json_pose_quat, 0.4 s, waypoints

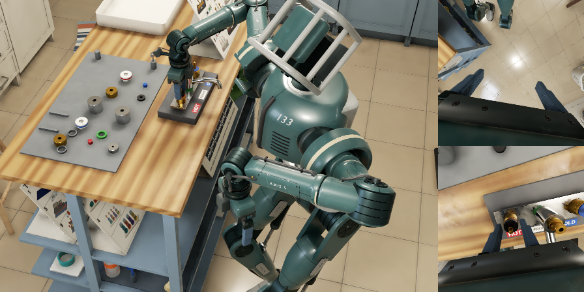R 219 -464 91, 1 -1 -100, -66 -75 0, 38. L 343 237 257, 0 0 -100, 0 100 0, 110. Base. Camera 768 1090 1485, -29 -64 -71, -91 41 0
{"right": {"position": [0.219, -0.464, 0.091], "rotation": [0.003, 0.936, -0.352, 0.004], "gripper": 0.038}, "left": {"position": [0.343, 0.237, 0.257], "rotation": [0.000, -0.001, 1.000, 0.000], "gripper": 0.110}, "base": [0.000, 0.000, 0.000]}

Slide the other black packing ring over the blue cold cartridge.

{"right": {"position": [0.228, -0.472, 0.118]}}
